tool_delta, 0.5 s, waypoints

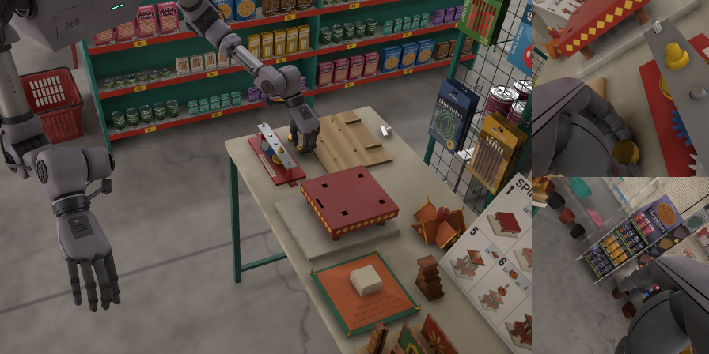R -300 797 583, -5 94 -33, 61 -23 -76, 96, tips 15 -12 123, 26 105 124, 5 106 125, -16 106 122, -40 102 103. L 124 1048 1300, 0 100 0, -61 -1 80, 23, tips 15 -26 124, 22 -63 126, 5 -64 125, -11 -40 66, -27 -38 59. Base. Camera 1065, 1 67 74, 100 -1 0

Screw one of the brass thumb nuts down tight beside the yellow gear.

R500500500 L500500490500500500482t501488498i500504498m500508498r500500495l500500497 B500500500
